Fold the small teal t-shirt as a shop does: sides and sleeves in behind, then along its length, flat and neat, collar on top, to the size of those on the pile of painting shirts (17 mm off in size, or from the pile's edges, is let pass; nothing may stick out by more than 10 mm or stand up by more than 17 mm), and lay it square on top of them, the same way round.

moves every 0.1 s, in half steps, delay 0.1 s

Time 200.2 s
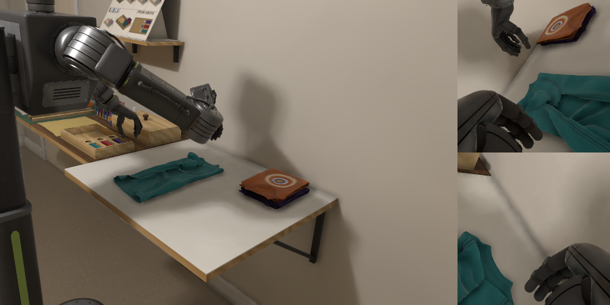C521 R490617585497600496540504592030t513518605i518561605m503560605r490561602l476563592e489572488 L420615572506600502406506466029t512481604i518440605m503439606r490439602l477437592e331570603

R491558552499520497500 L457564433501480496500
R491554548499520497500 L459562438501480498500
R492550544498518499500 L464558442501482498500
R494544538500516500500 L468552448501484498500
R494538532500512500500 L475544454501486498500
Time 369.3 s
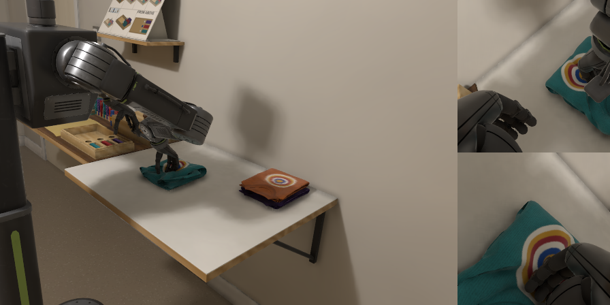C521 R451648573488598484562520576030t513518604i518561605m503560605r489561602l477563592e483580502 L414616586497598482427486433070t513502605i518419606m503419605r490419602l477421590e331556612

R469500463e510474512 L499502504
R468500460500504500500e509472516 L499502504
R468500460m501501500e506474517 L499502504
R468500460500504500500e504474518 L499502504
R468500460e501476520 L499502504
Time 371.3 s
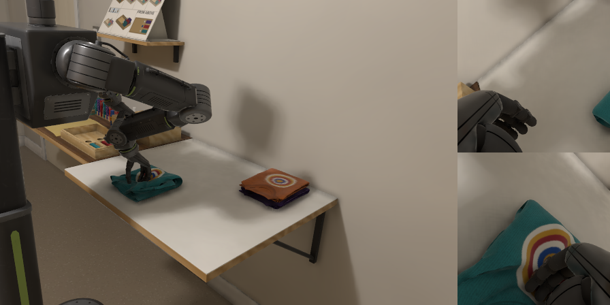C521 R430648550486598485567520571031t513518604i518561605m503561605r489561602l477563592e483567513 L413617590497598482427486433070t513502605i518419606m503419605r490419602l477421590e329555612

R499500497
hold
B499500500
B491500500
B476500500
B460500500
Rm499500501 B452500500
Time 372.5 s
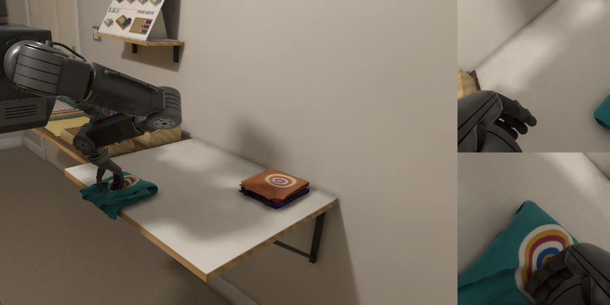C521 R411648530487598485567520571030t513518604i518560605m503561606r489561602l477563592e465567494 L395617570498598482427486433070t513502605i518419606m503419605r490419602l477421590e311555593

hold
hold
Ri500502501m501502500
Rm501503500
hold
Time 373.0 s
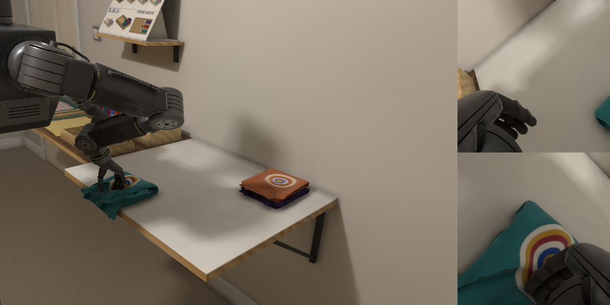C521 R413648531486598485567520571030t513518604i518560605m503560605r489561602l477563592e465567494 L396617572497598482427486433070t513502605i518419606m503419605r490419602l477421590e311555593

Ri500501500
hold
hold
hold
Rm499500500
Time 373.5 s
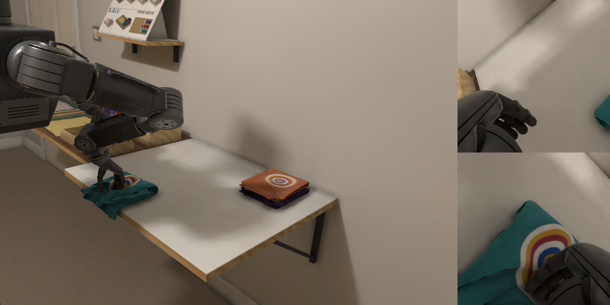C521 R412648531486598485567521571031t513518604i518560605m504561605r489561602l477563592e465567494 L396617572497598482427486433070t513502605i518419606m503419605r490419602l477421590e311555593

R501500498
R501498498t500497500i500505500m499504500r500503500l500503500 L501500496t500498500i500502500m500503500r500504500l500504502
R501492498502496501500t500495500i500507500m500506500r500505500l500505500 L501506492501504498500t500492500i500508500m500509500r500509500l500509502
R501486498504494500500i500508500m500507500r500504500 L500514487501506496500t500489500i500510500m500512500r500512500l500511501
R503480499504492500500 L502520484502508494500t500490500i500510500m500511500r500510500l500505500
R505476498506490500500m500501500 L503526482503510493500t500492500i500504500m500505500r500505500l500502500
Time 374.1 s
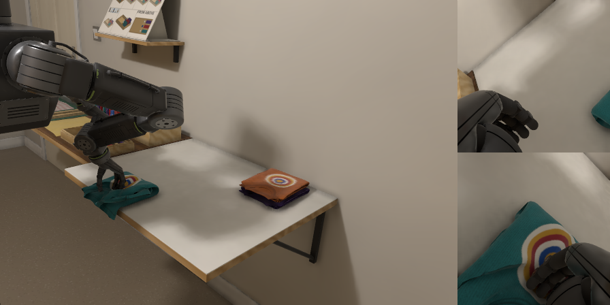C521 R412647531486598485566520572040t513514604i518566605m503566605r489565602l477567592e466567494 L396618571498598482426486434056t513495605i518427606m503427605r490428602l477430592e311556593

R503472497506488500500i500499500m500498500 L501528479505512493500t500497500i500504500m500503500r500503500
R504470495508486501500i500497500 L501532475505512491500t500497500i500503500
R505470493509484499500 L502532473505512491500t500493499i500505499m500503499
R504470489509482499500 L501534470504514489500t500499500i500502500m500501500
R506472483509482499500 L499534468504514489500
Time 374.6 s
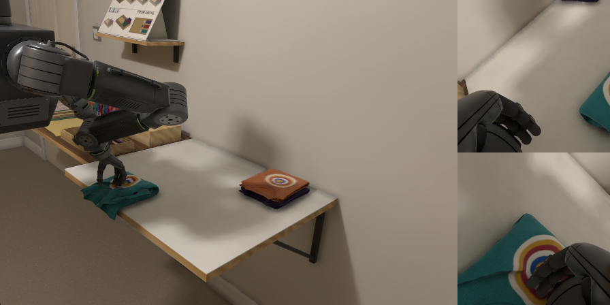C521 R413642531487599489560517578041t513513604i518566605m503566605r489566602l477568592e469563492 L396624568501599485421492440040t513486605i518434605m503434605r490434602l477432592e311559592

R507474481511482500500e522474482 L499534463506514489500i500499500
R507478475513480499500e522474481 L497532458506512489500t500501500
R507480471513480499500e522480476 L496528454507510488500
R506482466514480497500e521486472 L493526450509510488500
R506484462514480497500e520490469 L492522448509508488500
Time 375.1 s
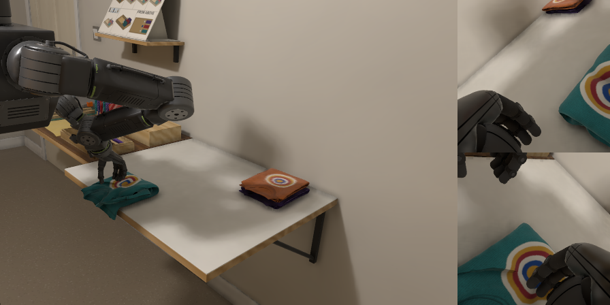C521 R415637528489599495550510586041t513513604i518566605m503566605r489566602l477568592e473559489 L396630561507599488415500447040t513487605i518434605m503434605r490434602l477432592e310565590

R505486459516480497500e520496463 L491520445509508488500
R504492456516480497500e523510449 L490516443509506486500
R504496456516482497500e523526434 L488514442509506486500
R502498456518484496500e522536425 L487512439509504488500
R502502456518486496500e517538425 L488512440507506488500
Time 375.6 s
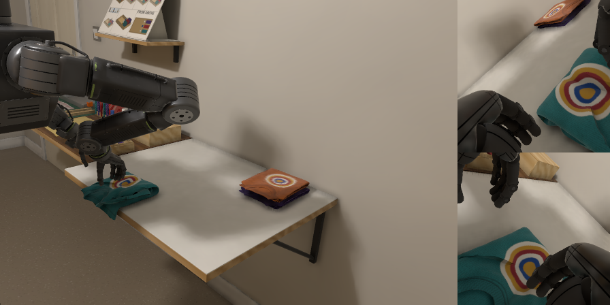C521 R416635521491600504538500593041t513513604i518566605m503566605r489566602l477568592e477559480 L395634551515599494413510451040t513487605i518434605m503434605r490434602l477432592e310572587

R501504458518488496500e514534428 L490510443506506489500
R500506460517488496500e511532431 L491510445506506489500
R500508461517490496500e506530434 L490508447506506489500
R498508465517490496500e504528438 L492508448505506491500
R497508467517492496500e502526439 L493506450505506491500
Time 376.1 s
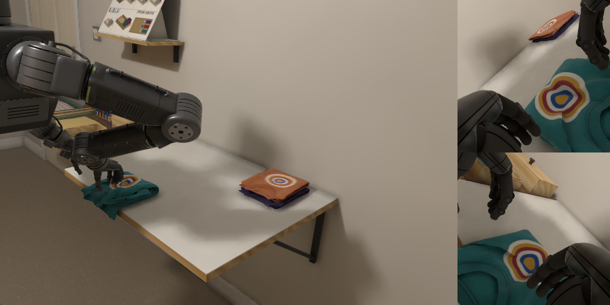C521 R416636514493599515529488595041t513513604i518566605m503566605r489566602l477568592e480566467 L393637541522598498413519455040t513487605i518434605m503434605r490434602l477432592e311579583

R499508470516492497500e500522442 L495506456505506493500
R498508471514494497500e498522444 L494506459505506493500
R499508474512494496500e497520445 L494506464
R498506478511496498500e497518452 L495504468502504494500
R497504484
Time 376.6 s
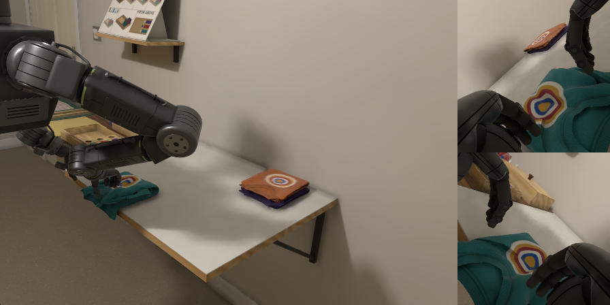C521 R416637508495597525524477594041t513513604i518566605m503566605r489566602l477568592e480571456 L392638532527596500412524459040t513487605i518434605m503434605r490434602l477432592e312584580

L499502487
hold
R499500497 L499500497
hold
hold
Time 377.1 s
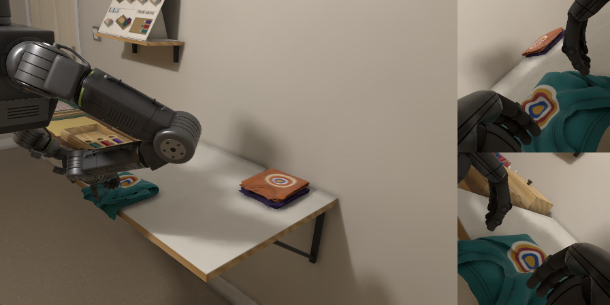C521 R416638506495596528523474594041t513513604i518566605m503566605r489566602l477568592e479572451 L392638530528596500412526460040t513487605i518434605m503434605r490434602l477432592e313586578

hold
hold
R500500500 L498500499
hold
hold
L498500499
R498500499
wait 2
R498500499501500498500
R497502497503500497500 L497502497503500497500
R496504494508500497500e493516480 L496504494505500493500
R495508492510500495500 L493510491506500489500
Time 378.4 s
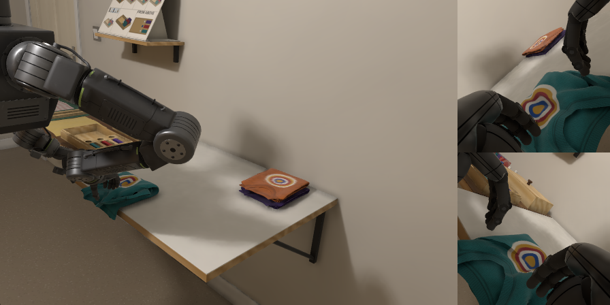C521 R416638507495596528523474594041t513513604i518566605m503566605r489566602l477568592e479572452 L392638530528596500412526461040t513487605i518434605m503434605r490434602l477432592e312586578

R493512491515500495500e486528465 L491512490507500488500
R491514490517500496500e482530463 L491514490508500486500
R491518490517500494500e480532463 L491516490510500485500
R493520489517500494500e479532464 L491520490511500483500e481518476
R493522489520500493500e478532468 L491522490511500483500e478520473
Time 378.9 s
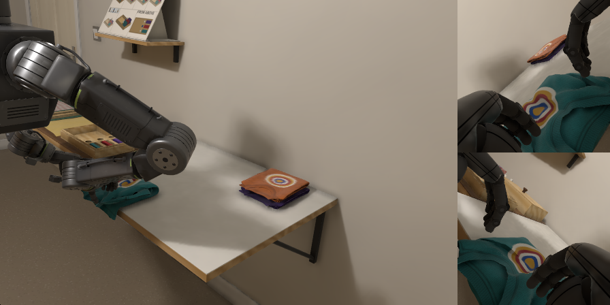C521 R415640506498593536522465591041t513513604i518566605m503566605r489566602l477568592e476578446 L391641528536593505414535462040t513487605i518434605m503434605r490434602l477432592e311588576

R493522491520500493500e478532473 L491524490511500483500
R492524493520500493500e478530474 L493524491511500483500
R493526495517500494500e476530478 L495526492508500484500
R495528496517500494500e477528481 L496526494508500484500
R497528497515500495500e477526481 L498526495508500486500
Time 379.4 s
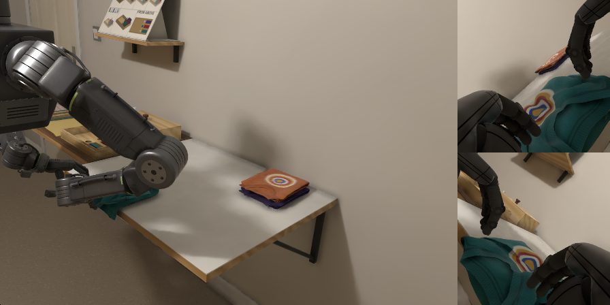C521 R414645505503588548520453586041t513513604i518566605m503566605r489566602l477568592e472584440 L390645527546588511419547465040t513487605i518434605m503434605r490434602l477432592e308592571

R497526497515500495500e478524483 L497524497508500486500e493516478
R497522497512500496500e480520484 L497522497507500488500e490514477
R496518499510500495500e482518485 L497520497505500491500e487512478
R496512499 Le491508484
R498506499 L499508497
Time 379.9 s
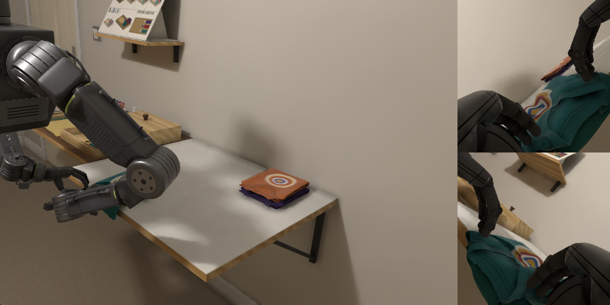C521 R414649505505583556518444581041t513513604i518566605m503566605r489566602l477568592e468588437 L390650527554583515424556467040t513487605i518434605m503434605r490434602l477432592e307595567

L499502497501500498500
hold
hold
hold
R499498502t500497500i500503500m500503500r500503500l500503500 L502500501t500503500i500497500m500497500r500497500l500498500
R500498504t500494500i500506500m500506500r500506500l500504500e498500489 L503502503t500506500i500494500m500494500r500494500l500495500
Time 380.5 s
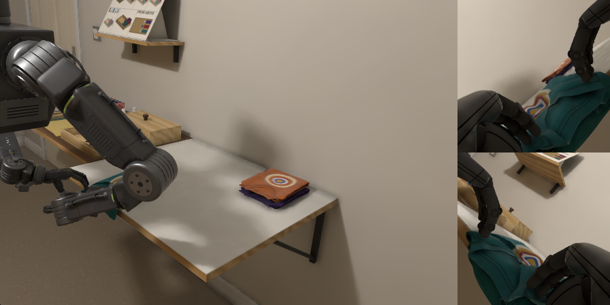C521 R414650505506582557518443580041t513513604i518566605m503566605r489566602l477568592e467589436 L390651526555582516424557468040t513487605i518434605m503434605r490434602l477432592e306595566

R503496508i500505500e497500484 L507504505l500495500
R505496508l500502500e496500482 L509504505
R505494510l500502500e497500484 L511504506
R505494510e497500486 L511502506
R506494513e496500488 L511502506
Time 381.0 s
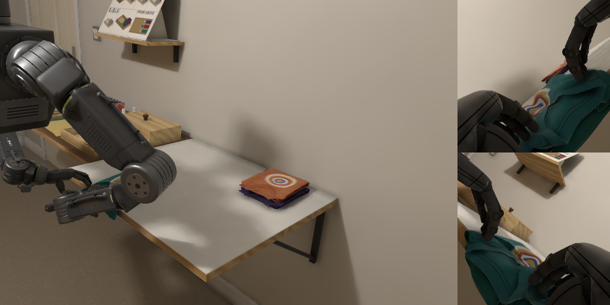C521 R414650506506582557518443580052t512507604i518571605m503572605r489572602l477573592e466589434 L391651527555582516425557468051t512493605i518429605m503429605r490428602l477426592e307596566

R506496513e495500490 L511502506l500499500
R505498515 L512500507
R503498514 L512500507
R503498514 L511500506l499499500
R504498512 L510500508
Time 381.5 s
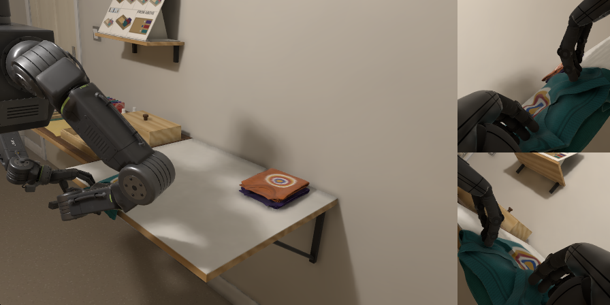C521 R416649509506582557518443580052t513507604i518571605m503572605r489572602l477574592e466589433 L394652529555582516425557468052t512493605i518429605m503429605r490428602l477425592e308596567

R504500512 L508498507
R503500510 L509498505
hold
hold
hold
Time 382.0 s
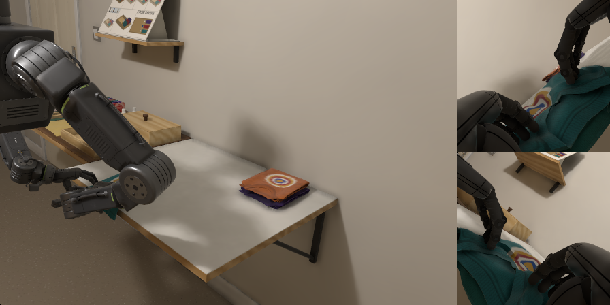C521 R416649511506582557518443580052t513507604i518571605m503572605r489572602l477574592e466589434 L396652530555582516424557468052t512493605i518429605m503429605r490428602l476425592e309596567

hold
R500498500t500503500i500498500m500497500r500497500l500497500 L500500500t500498500i500503500m500503500r500503500l501503500
Rt500505500i500495500m500495500r500495500l500495500 L499498502t500496500i500505500m500505500r500505500l501505500
Rt500505500r500495500 L501498503t500496500i500505500m500505500r500505500
R500500500t500505500i500495500m500495500r500495500l500496500 L503498503t500496500i500505500m500505500r500505500l500504500
R500500500t500504500i500495500m500495500r500495500l500496500 L503498503t500496500i500505500m500505500r500505500l500505500
Rt500504500i500495500m500495500r500495500l500495500 Lt500496500i500505500m500505500r500505500l500505500
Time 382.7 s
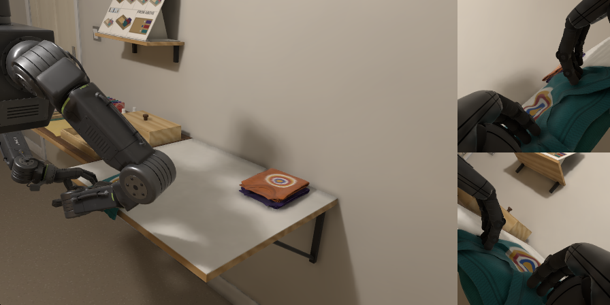C521 R417649512506582557518443580042t513512604i518566605m503566605r489566602l477568592e466589434 L396652531555582516424557468042t513489605i518434605m503434605r490434602l477430592e309596567

Rt500504500i500495500m500495500r500495500l500496500 Lt500496500i500505500m500505500r500505500l500504500
Rt500504500i500494500m500495500r500495500l500495500 Lt500496500i500505500m500505500r500505500l500505500
Rt500504500i500494500m500495500r500495500l500495500 Lt500495500i500505500m500505500r500505500l500505500
Rt500504500i500494500m500495500r500495500l500495500 Lt500495500i500505500m500506500r500505500l500505500
Rt500504500i500494500m500495500r500495500l500495500 Lt500495500i500505500m500506500r500505500l500505500
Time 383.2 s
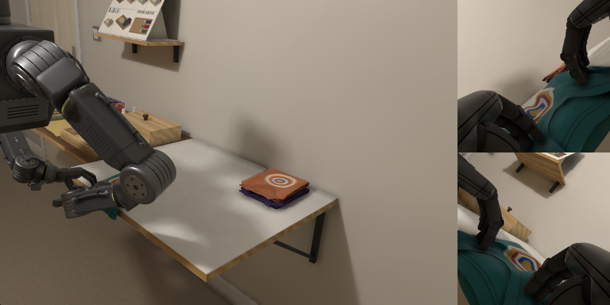C521 R417649512506582557518443580027t513518604i518557606m503558605r489558602l477560592e466589434 L397651531555582516425557468029t513483605i518442605m503441606r490442602l477438592e310596567

Rt500504500i500494500m500495500r500495500l500495500 L500500500t500495500i500505500m500506500r500505500l500505500
Rt500505500i500494500m500495500r500495500l500495500 Lt500495500i500505500m500506500r500505500l500505500
Rt500505500i500494500m500495500r500495500l500494500 Lt500494500i500505500m500507499r500505500l500505500
Rt500505500i500494500m500495500r500495500l500494500 Lt500494500i500506500m500508499r500505500l500505500
Rt500505500i500493500m500495500r500495500l500494500 Lt500494500i500506500m500503499r500505500l500505500
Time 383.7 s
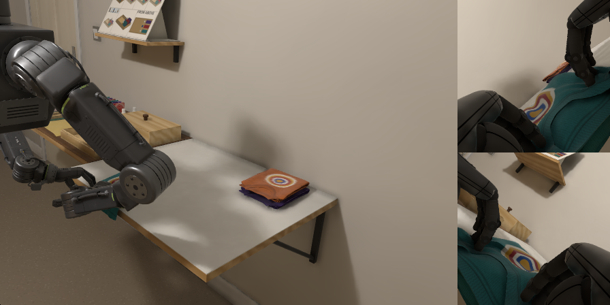C521 R417649512506582557518443580013t513524605i518548606m503551605r489550602l477552592e466589434 L397651531555582516425557468015t513476605i518449606m503447606r490449602l477446592e310596568

Rt500505500i500493499m500494500r500495500l500494500 L498502499t499493500i500506500r500506500l500505500
Rt499506500i500493499m500494500r500495500l500494500 Lt499492499i500507499r500506500l500505500
Rt499506500m500494500r500495500l501494500 Lt499491499i500507498r500506499l500505500
Rt500507499m501493499r500494500l501495500 Lt500491499i500506498r500506499l500506500
Rt501511497i499496499m501496498 Lt501489496i499505498m501503498r500503499
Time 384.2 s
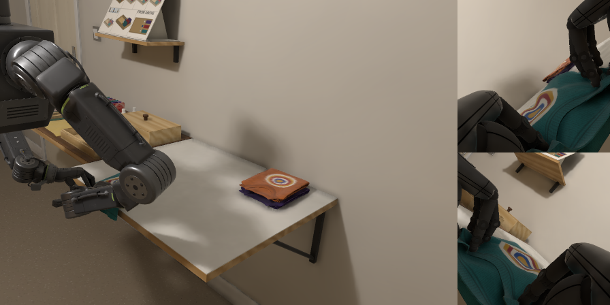C521 R417649512506582557518443580002t513528606i518542605m503544606r489543602l476543592e466589434 L397651531555582516425557468006t512471606i518457606m503449606r490457603l477454592e310596567

Rt503527488i498487494m501492495 Lt503472488i498514494m501509497r500503500l500504500
Rt505540477i497478489m501488493 Lt506460476i497522489m501512495
Rt506543472i497475486m501486492 Lt507458472i497525486m500511495
Rt506542473 Lt508460473
Lt508460473
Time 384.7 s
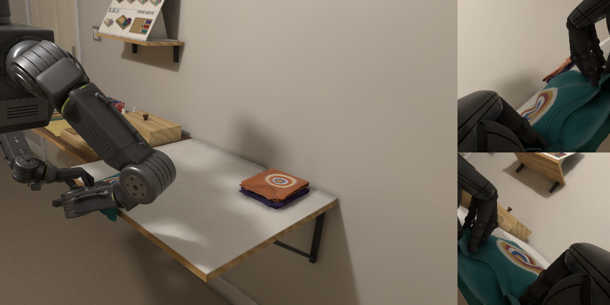C521 R417649512506582557518443580000t513530605i518542606m503543606r489539603l477540592e466589434 L397651531555582516425557468000t511466605i518457606m503453604r489460603l476460592e310596567

hold
Rt506542473 Lr500502499
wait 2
R501490503499500502500 L501492503499500502500
R504482506497502501500 L503482503499500504500
R507474509495502502500 L506474507498500506500
R509470510495504502500 L507468509498498506500
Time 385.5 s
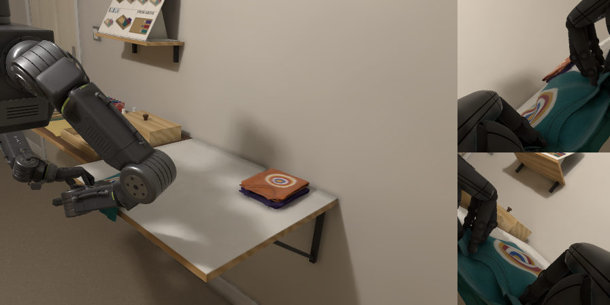C521 R417648512506582556518444580000t513531605i518542606m504543606r489538603l477540592e466589434 L397651531554582516424556468000t511466604i518457606m502453604r489461602l476460592e309595568

R511464511493504502500 L509464510496498505500
R512460513492504503500 L510460512495498507500
R514456514492504503500 L513456511495498507500
R513456516490504503500 L512452513495498509500e507482522
R515454516490506503500 L514450514495498509500
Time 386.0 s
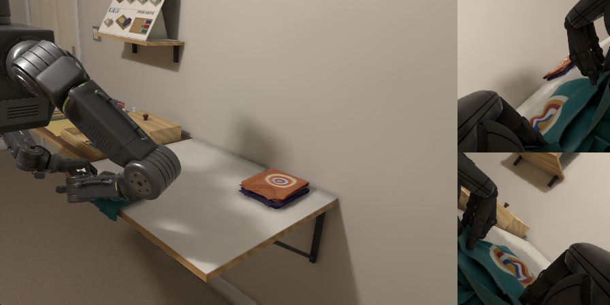C521 R419641514506585552522448583000t513531605i518542606m504543606r489538602l477540592e469586433 L399644533551585514422552466000t511465604i518456606m502453604r489461602l476460592e309593571

R516452519490506505500e521476512 L515448516495498509500
R521450523490506505500e523472517 L518448520494496511500
R523448524487506506500 L521448523494496511500
R526448527487506506500 L524446526494496511500
R527448530487506506500 L526446527493496512500
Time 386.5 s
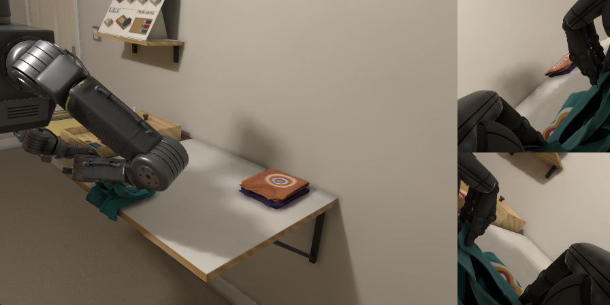C521 R423633518505589546526455585000t513531605i518542606m504543606r489538602l477540592e473581435 L402634537545589512420546462000t511465604i518457606m502453604r489461602l476460592e311589575

R530448533487508506500 L531446531491496512500
R535448537487508506500 L533448536491496514500
R538450540485508507500 L536450539491496514500
R539452543485508507500e526456538 L538452542491494514500e542470535
R543456544485508507500e526454540 L541454543491494514500
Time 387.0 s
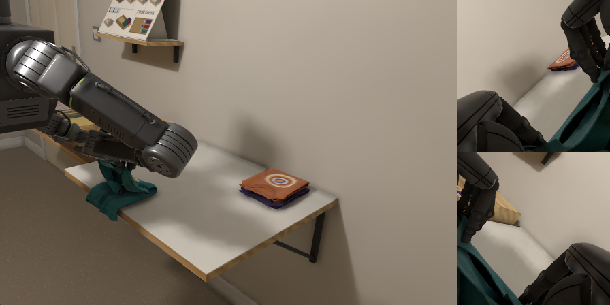C521 R429623525503593537532464587000t513531605i518542606m504543606r489538602l477540592e477575440 L408625543537593508417536457000t511465604i518457606m502453604r489461602l476460592e315585580

R544458547485508507500 L544456547490494515500
R547462550484508509500 L547460550490494515500
R549464553484510509500 L550462553490494515500
R552470556484510509500 L552468554490494515500
R554474556484510509500e514460542 L554472556490494515500
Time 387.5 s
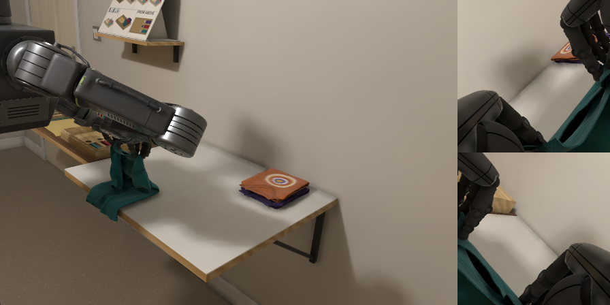C521 R438616534499596527539476589000t513531605i518542606m504543606r489538602l477540592e482566447 L416617553527596502416525452000t510465604i518457606m502453604r489461602l476460592e324578587

R555480557486510510500e512460543 L555478557488492515500
R557484558486510510500 L555484559489492513500
R557492560486510510500 L557490560489492513500e546472515
R557498560486510510500 L557496560491494514500
R555504559488510510500 L557502560491494512500
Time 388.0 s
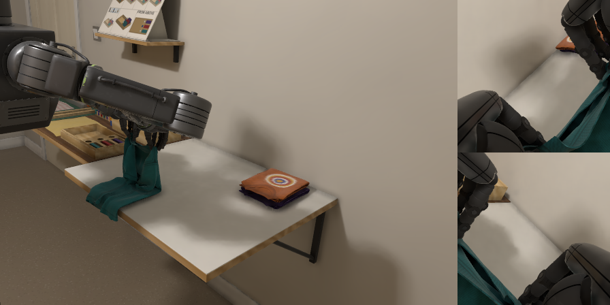C521 R449612545494598517546488588000t513531605i518542606m504543606r489538602l477540592e484559455 L427613564517598496416512446000t510465604i518457606m502453604r489461602l476460592e333573590

R555512557488508508500 L555510557491494512500
R554518555488506508500 L552518556492496510500
R552524554491506507500 L550524555492496510500
R551530551491506507500 L549528553493496508500
R547534550492506505500e488502549 L549532553493496508500
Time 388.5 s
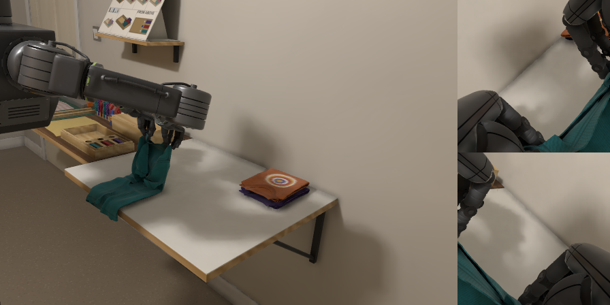C521 R460615556489599508551499586000t513531605i518542606m504543606r489538602l477540592e483557464 L438616575509599490418502443000t510465604i518457606m502453604r489461602l476460592e342571591

R546538547492504505500 L546538549493496508500
R545542545492504503500 L544542547493498506500e549502489
R542544542494504504500 L541544545495498507500
R538546540494504504500 L539546543496498505500
R537546538494504504500 L536546541496498505500
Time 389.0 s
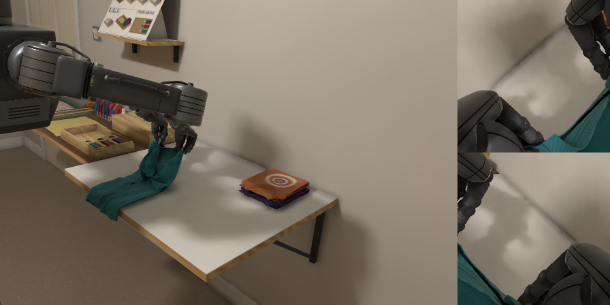C521 R469623566484599503553506584000t513531605i518542605m504543606r489538602l477540592e480559473 L447623585504599484419494442000t510465604i518457606m502453604r489461602l476460592e351571589

R536548535494504504500 L533548538496498505500
R534546534494504504500 L532548535496498505500
R531546531 L529546532498498506500
R530546528497504503500 L527546531498498506500
R527544525497504503500 L525544529499498504500
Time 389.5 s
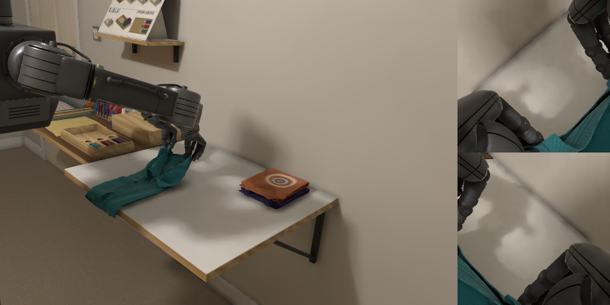C521 R476632573481598499555512583000t513531605i518542605m504543606r489538602l477540592e475562482 L454632592500598481420488441000t510465604i518457606m502453604r489461602l476460592e360573585

R525542524 L524540528499498504500
R523540524497502501500 L524538526499498504500
R521538523497502501500 L523534524
R521534523 L521532523499498502500
R520530520497502501500 L519528522499498502500
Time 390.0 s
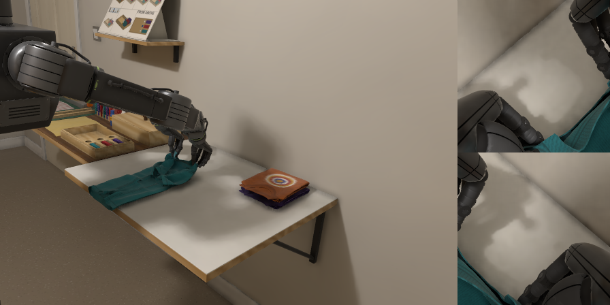C521 R481640579478598497556515581000t513531605i518542605m504543606r489538602l477540592e468567490 L459641598497598479421485441000t510465604i518457606m502453604r489461602l476460592e370574579

R520526520 L518526520
R518522520498500499500 L519522518499500502500
R513522511498500499500 L514520514
R505516504e420504564 L507514509
hold
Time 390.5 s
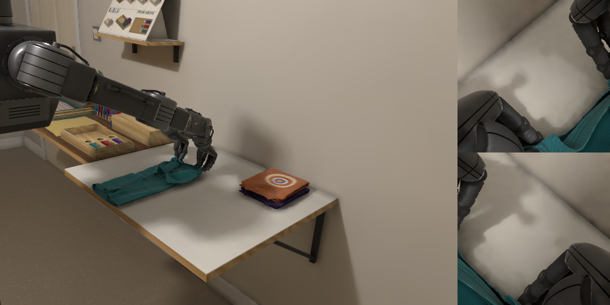C521 R486646583477597496556517581000t513531605i518542605m504543606r489538602l477540592e456571502 L463646603496597477421483441000t510465604i518457606m502453604r489461602l476460592e381574571

hold
L495498496
hold
hold
hold
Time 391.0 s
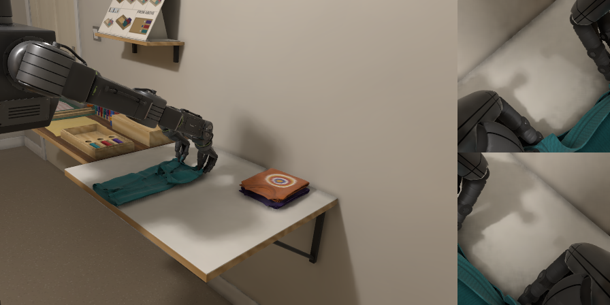C521 R486647584477597496556517581000t513531605i518542605m504543606r489538602l477540592e449571507 L464647603496597477421483441000t510465604i518457606m502453604r489461602l476460592e385573567

hold
hold
R495498492t506539477i497479489m501489494r500502500l499502500 L495500496t508465478i497522488m502508496r500499500l500498500
Rt502521490i499493496m500499497r499510501l497511501 L495502496t505483491i499506497m502500499r500492501l499492501
R495500492t500498499i500511501m501512500r499517500l498519501 L495502496t503506499i499491499m501491500r500485501l499483501
Rt500489500i499515501m501514500r500517500l501518499 Lt502515501i499485501m500489501r500483500l500482500
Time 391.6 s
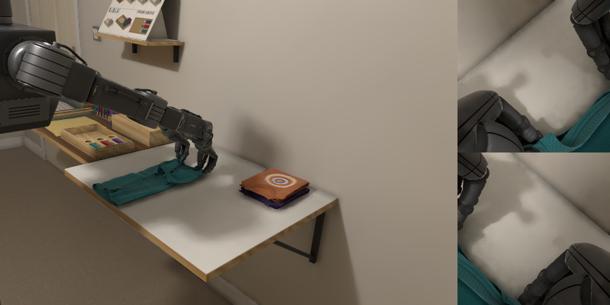C521 R486648583478597495556517581000t513532605i518544606m502545606r489544603l475546593e450571506 L464648603496597477421483441000t510465603i519455606m503451605r489456603l476455593e385573567

Rt500485500i499517499m501514499l502510499 Lt503518501i499485499m500490501r501488500l501490499
Rt500489501i500509499m501507500r501506500l502504499 Lt501512501m500495500r501493499l501495499
Rt500496500i500503499 Lt500504500i500498499m500499500l501498499
Ri500499500
Rt500501500m500499500
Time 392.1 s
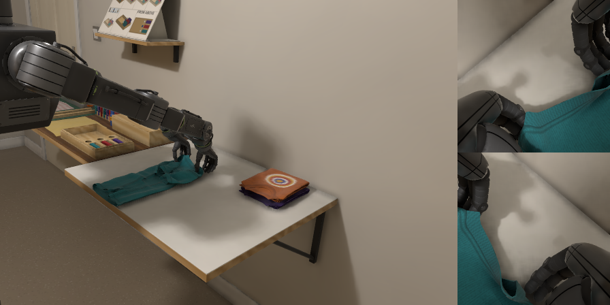C521 R486648583477597495556517581028t513519605i517559605m504559606r490559603l477560592e451571505 L464648603496597478421483441027t513480604i517441605m503441605r490441602l477440592e386573566

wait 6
R496494494
R498486495 L496488499
R498476495 L496478499
R498468493 L496468500
R499462491 L494460500
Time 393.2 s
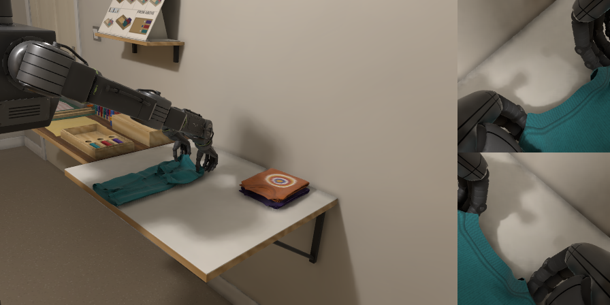C521 R486646584478597495556517581026t513520605i517559605m504559605r490559603l477560592e453571504 L464647603496597478421483441027t513480604i517441605m503441605r490441602l477440591e385573567

R499454491 L492454499
R498450489e546472475 L490450498
R497446486 L489446496
R496444483499498502500 L485444494e468480539
R492444476 L480444490497502501500
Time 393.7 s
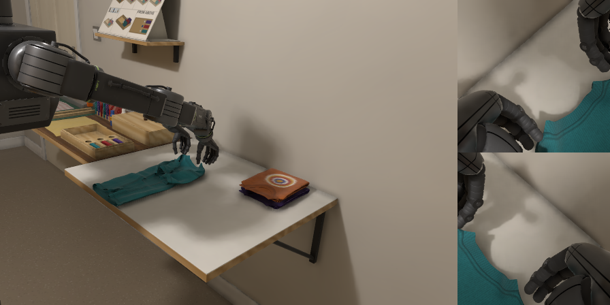C521 R487638582478597496556517581026t513520605i517559605m504559605r490559603l477560592e463567497 L463638604496597478421483441027t513480604i517441605m503441605r490441602l477440591e379572575

R488444470 L475444488
R484444464497496501500 L468444482497504501500
R479444458497496503500 L462444477497504503500
R476446455497494503500 L457446473497506503500
R472450449 L452448469
